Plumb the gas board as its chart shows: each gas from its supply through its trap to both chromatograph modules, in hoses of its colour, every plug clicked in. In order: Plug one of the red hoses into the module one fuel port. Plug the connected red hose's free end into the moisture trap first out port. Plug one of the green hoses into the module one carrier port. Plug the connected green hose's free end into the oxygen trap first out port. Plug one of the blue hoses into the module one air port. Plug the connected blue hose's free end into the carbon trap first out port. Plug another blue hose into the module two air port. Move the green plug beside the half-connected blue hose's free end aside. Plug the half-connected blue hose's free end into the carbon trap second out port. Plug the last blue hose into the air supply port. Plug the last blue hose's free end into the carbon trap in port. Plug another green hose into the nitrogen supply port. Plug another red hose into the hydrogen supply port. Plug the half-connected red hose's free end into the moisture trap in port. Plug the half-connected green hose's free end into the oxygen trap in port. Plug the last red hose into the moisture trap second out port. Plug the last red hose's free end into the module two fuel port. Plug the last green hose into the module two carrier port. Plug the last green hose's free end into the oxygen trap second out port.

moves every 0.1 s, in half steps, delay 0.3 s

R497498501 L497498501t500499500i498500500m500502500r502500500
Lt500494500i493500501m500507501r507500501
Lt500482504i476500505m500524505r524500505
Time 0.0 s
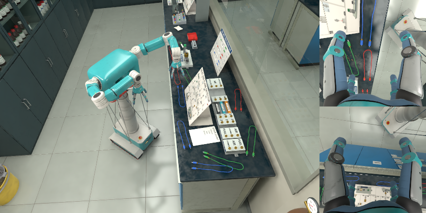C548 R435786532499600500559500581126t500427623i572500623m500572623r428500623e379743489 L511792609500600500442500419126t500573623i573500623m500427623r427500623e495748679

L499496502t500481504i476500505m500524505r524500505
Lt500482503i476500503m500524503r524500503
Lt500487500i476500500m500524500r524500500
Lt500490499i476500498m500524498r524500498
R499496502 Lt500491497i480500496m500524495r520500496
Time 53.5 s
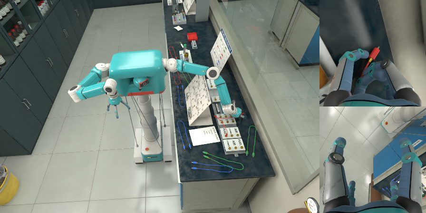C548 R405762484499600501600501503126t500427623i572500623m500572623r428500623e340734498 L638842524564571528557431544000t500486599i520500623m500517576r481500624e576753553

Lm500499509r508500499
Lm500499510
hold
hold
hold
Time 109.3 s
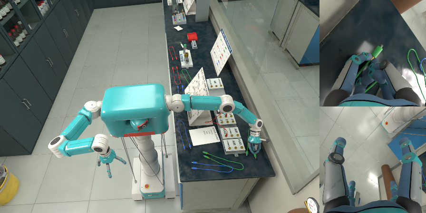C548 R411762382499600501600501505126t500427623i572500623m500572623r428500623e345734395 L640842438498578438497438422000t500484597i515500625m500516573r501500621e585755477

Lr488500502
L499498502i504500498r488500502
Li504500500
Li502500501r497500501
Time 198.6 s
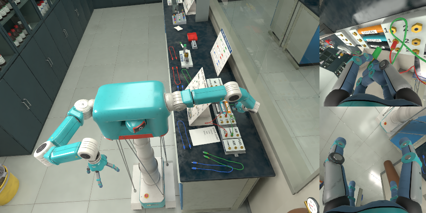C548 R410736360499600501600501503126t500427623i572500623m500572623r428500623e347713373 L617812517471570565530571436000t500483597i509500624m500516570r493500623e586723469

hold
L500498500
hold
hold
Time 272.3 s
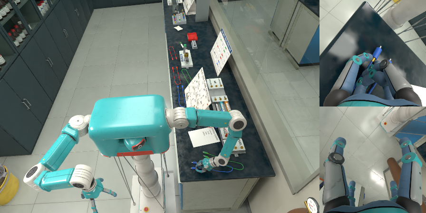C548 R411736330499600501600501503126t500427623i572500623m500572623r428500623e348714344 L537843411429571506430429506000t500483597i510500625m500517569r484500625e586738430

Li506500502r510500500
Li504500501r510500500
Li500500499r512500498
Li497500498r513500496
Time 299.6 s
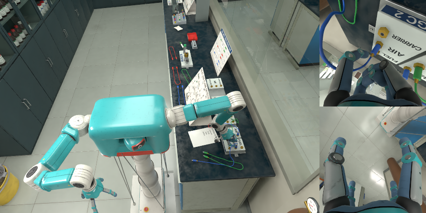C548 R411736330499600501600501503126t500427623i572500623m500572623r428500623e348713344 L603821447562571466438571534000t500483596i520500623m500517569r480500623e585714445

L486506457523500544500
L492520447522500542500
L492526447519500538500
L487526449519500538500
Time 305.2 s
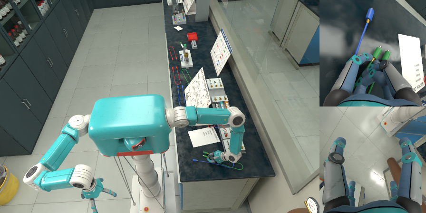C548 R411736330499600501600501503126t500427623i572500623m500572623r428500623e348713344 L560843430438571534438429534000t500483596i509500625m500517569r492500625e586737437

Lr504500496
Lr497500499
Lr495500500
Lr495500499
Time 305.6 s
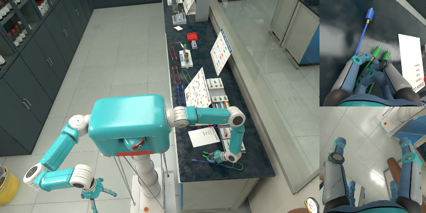C548 R411736330499600501600501503126t500427623i572500623m500572623r428500623e348713344 L560843430438571534438429534000t500483596i510500625m500517569r494500624e586737437

Lr497500498
L501500503r501500497
Lr503500499
Li499500500r498500501
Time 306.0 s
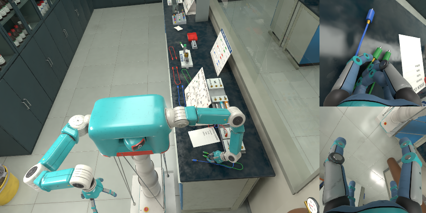C548 R411736330499600501600501503126t500427623i572500623m500572623r428500623e348713344 L560843430438571533438429534000t500483596i508500624m500517569r489500623e586737437

Li502500500r496500502
Li505500500r493500502
Li508500500r496500501
Li510500501r499500500
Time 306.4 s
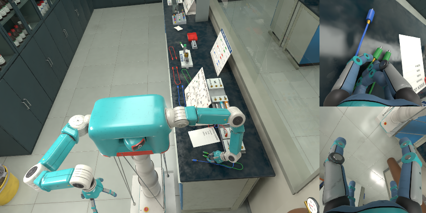C548 R411736330499600501600501503126t500427623i572500623m500572623r428500623e348713344 L560843430438571533438429534000t500483596i508500624m500517569r488500623e586737437

Li509500501
Li506500502
Li502500503
Li494500501r501500500
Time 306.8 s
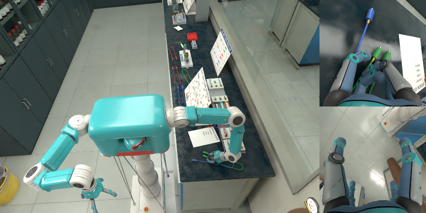C548 R411736330499600501600501503126t500427623i572500623m500572623r428500623e348713344 L560843430438571533438430534000t500483596i515500624m500517569r486500623e586737437

Li490500500
Li490500499
Li489500498
Li493500498
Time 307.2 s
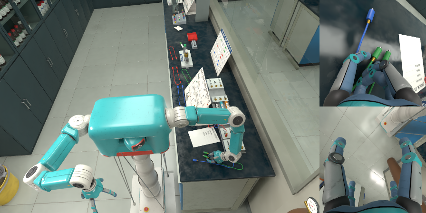C548 R411736330499600501600501503126t500427623i572500623m500572623r428500623e348713344 L560843430438571533438430534000t500483596i513500625m500517569r487500623e586737437

Li498500498
Li509500501r499500500
L498500504i510500501
L497498503i510500501
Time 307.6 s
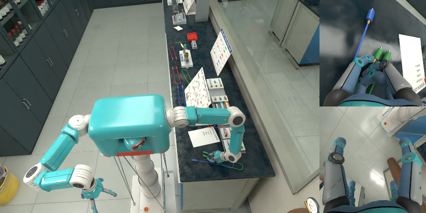C548 R411736330499600501600501503126t500427623i572500623m500572623r428500623e348713344 L560843430438571533438430534000t500483596i505500623m500517569r487500623e586737437

Li511500500r498500500
Li511500501r499500500
Li508500502
Li498500502r501500500
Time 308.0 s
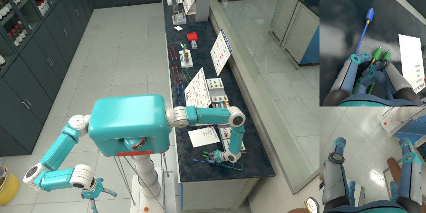C548 R411736330499600501600501503126t500427623i572500623m500572623r428500623e348713344 L559843430438571533438430534000t500483596i515500623m500517569r486500623e586737437

Li492500500
Li490500500r507500500
Li490500500
Li490500499
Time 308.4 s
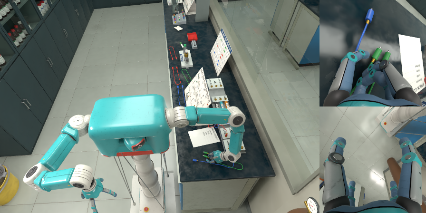C548 R411736330499600501600501503126t500427623i572500623m500572623r428500623e348713344 L559843430438571533438430534000t500483596i516500625m500517569r486500623e586737437

L501500503i488500498
Li486500494r503500499
Li487500492r506500498
Li496500496r509500497
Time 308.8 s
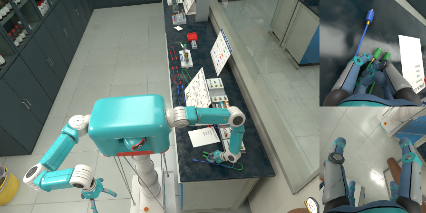C548 R411736330499600501600501503126t500427623i572500623m500572623r428500623e348713344 L559843430438571533438429534000t500483596i507500626m500517569r490500624e586737437

Li503500499r513500495
Li506500500r515500493
Li506500500r515500492
Li502500498r513500491
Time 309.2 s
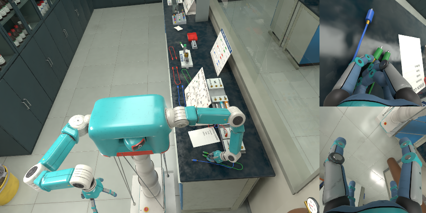C548 R411736330499600501600501503126t500427623i572500623m500572623r428500623e348713344 L559843430438571534438429534000t500483596i509500625m500517569r493500624e586737437

Li496500496r508500493
Li490500495r503500496
Lr496500500
Li496500496r487500504
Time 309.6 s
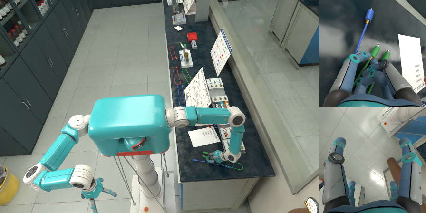C548 R411736330499600501600501503126t500427623i572500623m500572623r428500623e348713344 L559843430438571534438429534000t500483596i515500624m500517569r500500620e586737437

Li498500496r486500504
Li502500498r484500505
Li504500501r492500502
Li503500503r499500501
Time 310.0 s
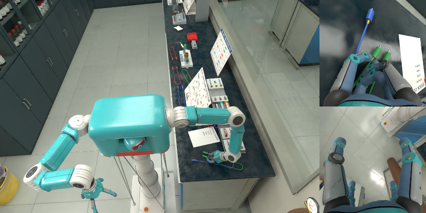C548 R411736330499600501600501503126t500427623i572500623m500572623r428500623e348713344 L559843430438571533438430534000t500483596i510500620m500516569r488500623e586737437

Lr504500500
Lr508500500
Li500500501r510500499
Lr511500497
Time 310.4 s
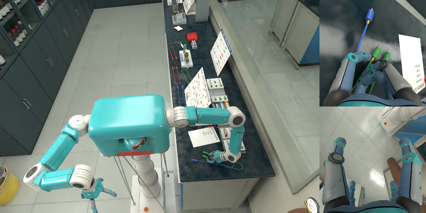C548 R411736330499600501600501503126t500427623i572500623m500572623r428500623e348713344 L559843430438571534438430534000t500483596i514500623m500516569r485500624e586737437

hold
Lr500500498
Lr494500501
Li499500500r490500501
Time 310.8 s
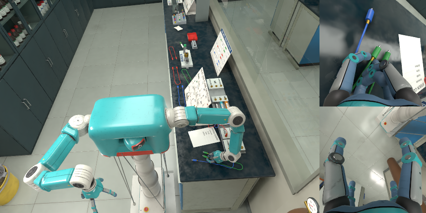C548 R411736330499600501600501503126t500427623i572500623m500572623r428500623e348713344 L559843430438571534438430534000t500483596i514500623m500517569r495500622e586737437

hold
L499498502r496500501
L497498503r500500501
hold
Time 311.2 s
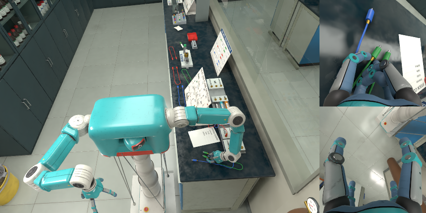C548 R411736330499600501600501503126t500427623i572500623m500572623r428500623e348713344 L559843430438571533438430534000t500483596i513500623m500517569r488500623e586737437

hold
Lr502500500
hold
Li494500500r500500499
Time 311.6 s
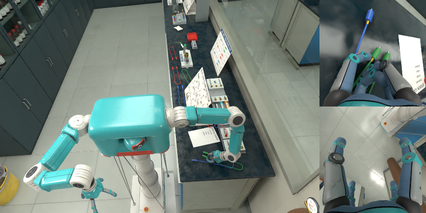C548 R411736330499600501600501503126t500427623i572500623m500572623r428500623e348713344 L559843431438571533438430534000t500483596i513500623m500517569r488500624e586737437

Lr509500499
Li494500500r510500499
Li493500499r505500500
Li491500498m500500510r504500499
Li489500496r504500497
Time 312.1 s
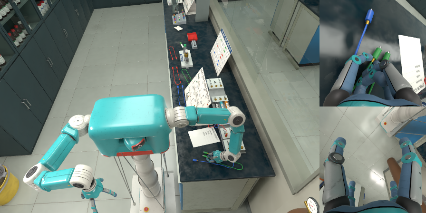C548 R411736330499600501600501503126t500427623i572500623m500572623r428500623e348713344 L559843430438571533438430534000t500483596i509500624m500517569r493500624e586737437

Li488500494r505500496
Li491500494
Li495500496r507500495
Li498500497r510500494
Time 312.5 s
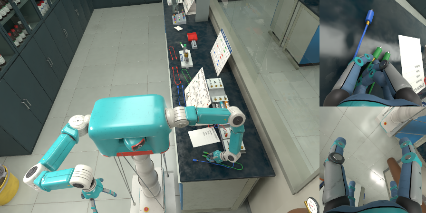C548 R411736330499600501600501503126t500427623i572500623m500572623r428500623e348713344 L559843430438571533438430534000t500483596i507500625m500516569r491500625e586737437

Li499500497r512500493
hold
hold
hold
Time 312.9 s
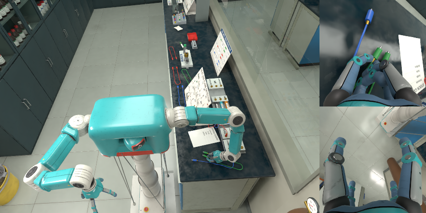C548 R411736330499600501600501503126t500427623i572500623m500572623r428500623e348713344 L559843431438571533438430534000t500483596i508500623m500517569r492500623e586737437

L500490500
L499480502
L499470502
L500466500
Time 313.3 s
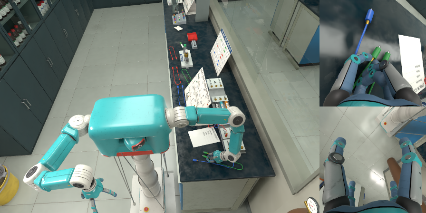C548 R411736330499600501600501503126t500427623i572500623m500572623r428500623e348713344 L559842430438571533438430534000t500483596i511500623m500516569r494500622e586737437

L500476500
L499490502
hold
hold
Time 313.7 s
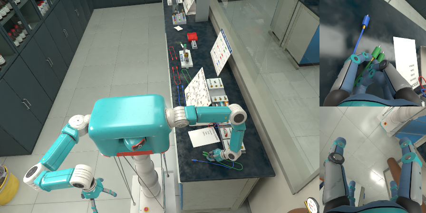C548 R411736330499600501600501503126t500427623i572500623m500572623r428500623e348713344 L559837430438571533438430534000t500483596i511500623m500516569r495500622e587731436

L500510500
L500524500
L499526502
L501520503
L500510500
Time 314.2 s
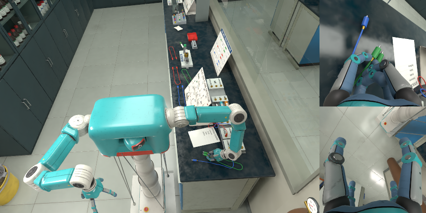C548 R411736330499600501600501503126t500427623i572500623m500572623r428500623e348713344 L559838430438571533438430534000t500483596i511500623m500517569r495500622e586734437

L500502500
hold
hold
Li506500500r490500501
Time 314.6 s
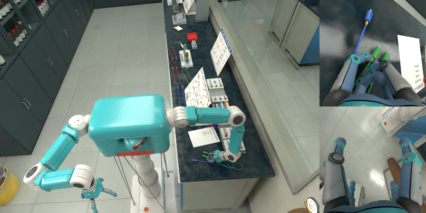C548 R411736330499600501600501503126t500427623i572500623m500572623r428500623e348713344 L559842431438571533438429534000t500483596i511500623m500516569r495500622e586737437

Li510500499r490500500
Li510500499r490500500
Li509500500r488500500
Li503500501r492500502
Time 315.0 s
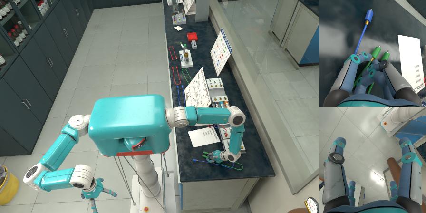C548 R411736330499600501600501503126t500427623i572500623m500572623r428500623e348713344 L559842431438571533438430534000t500483596i514500623m500516569r490500622e586737437

Li500500501r495500502
hold
Lr501500500
Li499500500r501500500
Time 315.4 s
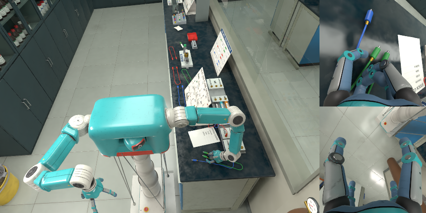C548 R411736330499600501600501503126t500427623i572500623m500572623r428500623e348713344 L559842431438571533438430534000t500483596i522500623m500517568r480500622e586737437

hold
hold
L503482499
L505468498502502501500
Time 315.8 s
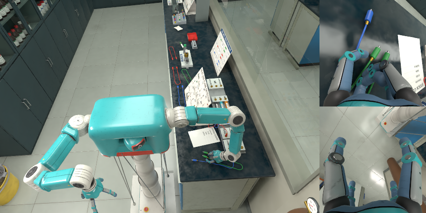C548 R411736330499600501600501503126t500427623i572500623m500572623r428500623e348713344 L559842431438571533438430534000t500483596i520500623m500516569r480500623e586737437

L509470495
L511480494
L513488495
L510494496
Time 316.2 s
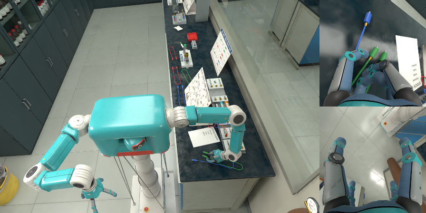C548 R411736330499600501600501503126t500427623i572500623m500572623r428500623e348713344 L560838430438571535438429534000t500483596i520500623m500517569r480500623e587733436

L505498498
hold
hold
L491500505
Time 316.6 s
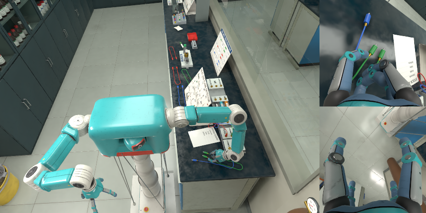C548 R411736330499600501600501503126t500427623i572500623m500572623r428500623e348713344 L562837429438571535438429534000t500483596i520500623m500516569r480500623e587732436

L484504508
L484510508
L488514508
L491518505
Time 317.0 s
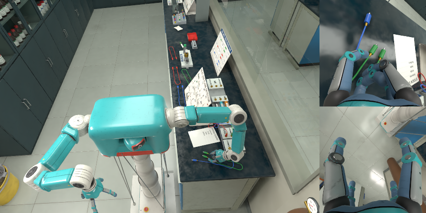C548 R411736330499600501600501503126t500427623i572500623m500572623r428500623e348713344 L561837429438570535438429534000t500483596i520500623m500516569r480500623e587732436

L495518502
L497516501498500499500
L499514502
hold
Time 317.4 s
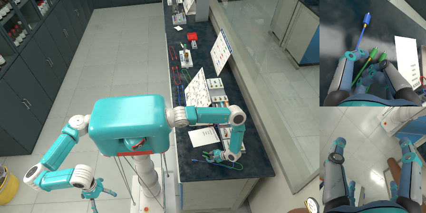C548 R411736330499600501600501503126t500427623i572500623m500572623r428500623e348713344 L559841430438570535438429534000t500483596i520500623m500517568r480500623e586736437

hold
hold
L500498500
L500496500
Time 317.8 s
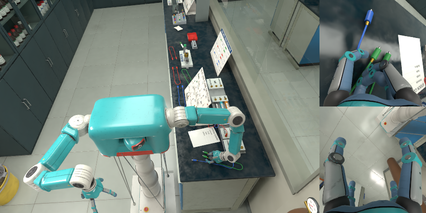C548 R411736330499600501600501503126t500427623i572500623m500572623r428500623e348713344 L559843431438571534438429534000t500483596i520500623m500516569r480500623e586738437

hold
hold
hold
hold
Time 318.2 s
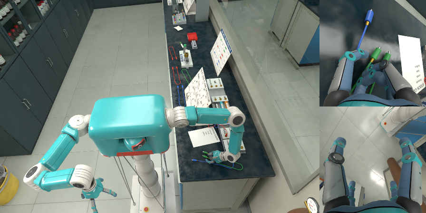C548 R411736330499600501600501503126t500427623i572500623m500572623r428500623e348713344 L559843430438571534438429534000t500483596i520500623m500517569r480500623e586737437

Li493500500r507500500
Li490500501r510500501
Li490500500r510500500
Li491500499r509500499
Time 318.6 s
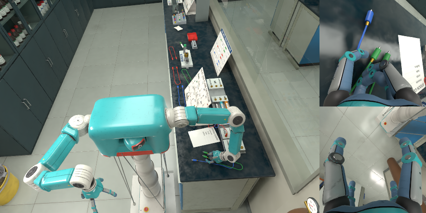C548 R411736330499600501600501503126t500427623i572500623m500572623r428500623e348713344 L559843430438571534438429534000t500483596i517500624m500516569r483500624e586737437

Li491500498r508500498
Li495500499r504500499
Li496500499r504500499
Li495500498r506500499
